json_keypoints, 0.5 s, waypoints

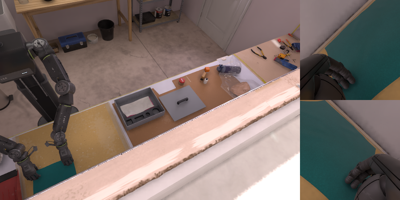R 656 -98 14, 2 4 -100, 100 1 2, 34, tips 12 16 104, 18 62 105, 3 63 105, -11 63 102, -24 64 92. L 664 78 14, 2 -4 -100, -100 8 -2, 33, tips 13 -17 104, 18 -62 106, 3 -63 105, -11 -63 102, -23 -64 92. Base. Camera 1178 324 1248, -46 32 -83, 48 87 7
{"right": {"points": [653.6, -102.3, 134.1, 629.2, -98.3, 13.7, 683.0, -97.7, 14.8], "thumb": [12.3, 16.1, 104.2], "index": [17.6, 62.3, 105.0], "middle": [3.2, 62.7, 105.1], "ring": [-10.7, 62.6, 101.9], "little": [-23.6, 64.3, 91.6]}, "left": {"points": [661.7, 82.8, 134.2, 637.1, 79.8, 13.8, 690.0, 75.7, 14.8], "thumb": [12.5, -16.7, 104.3], "index": [17.9, -62.1, 105.5], "middle": [3.0, -62.6, 105.0], "ring": [-10.8, -63.3, 102.3], "little": [-23.5, -64.3, 91.7]}, "base": [0.0, 0.0, 0.000]}

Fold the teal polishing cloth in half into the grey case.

{"right": {"points": [653.3, -102.5, 131.5, 633.2, -98.5, 11.1, 678.2, -97.9, 12.0], "thumb": [12.3, 20.3, 104.1], "index": [17.6, 58.4, 105.0], "middle": [3.2, 57.9, 105.0], "ring": [-10.7, 57.6, 101.9], "little": [-22.6, 58.3, 91.6]}, "left": {"points": [662.2, 82.3, 131.7, 647.4, 78.6, 11.5, 680.4, 76.0, 12.1], "thumb": [12.4, -20.5, 104.3], "index": [17.9, -56.1, 105.5], "middle": [3.0, -58.5, 104.9], "ring": [-10.8, -57.2, 102.3], "little": [-23.5, -59.3, 91.7]}, "base": [0.0, -0.1, 0.000]}
